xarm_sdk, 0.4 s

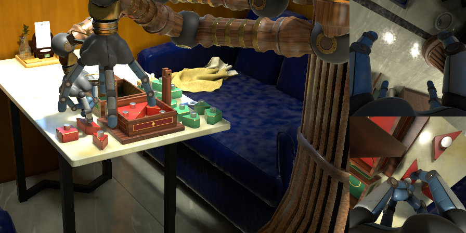R 668 -441 63, -26 -4 -97, 95 16 -26, 0, tips 0 13 158, 24 -1 179, 0 -25 113, -25 0 179. L 652 184 358, 0 0 -100, 0 -100 0, 195, tips 0 110 179, 110 0 179, 0 -110 179, -110 0 179. Base. Camera 773 1525 895, -20 -90 -39, -98 20 2
right.set_servo_cartesian([668.5, -440.6, 62.7, -164.8, -0.2, 99.4])
right.set_gripper_position(0)
right.move_thumb(0.0, 12.9, 158.5)
right.move_index(24.2, -0.5, 179.1)
right.move_middle(0.0, -24.9, 113.0)
right.move_ring(-25.1, 0.5, 178.9)
left.set_servo_cartesian([652.1, 183.9, 358.0, -179.9, 0.1, 0.0])
left.set_gripper_position(850)
left.move_thumb(0.0, 109.7, 178.9)
left.move_index(109.8, 0.0, 178.8)
left.move_middle(0.0, -109.8, 178.8)
left.move_ring(-109.8, 0.0, 178.8)
base.move(0.0, 0.0, 0.0)

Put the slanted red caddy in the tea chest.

right.set_servo_cartesian([669.0, -440.0, 55.5, -165.0, -0.1, 99.4])
right.move_thumb(0.0, 13.5, 158.0)
right.move_index(24.1, -0.6, 179.1)
right.move_middle(0.0, -26.3, 114.1)
right.move_ring(-24.4, 0.6, 178.9)
left.set_servo_cartesian([652.3, 184.0, 357.8, -179.9, 0.2, 0.0])
base.move(-0.1, 0.0, 0.0)
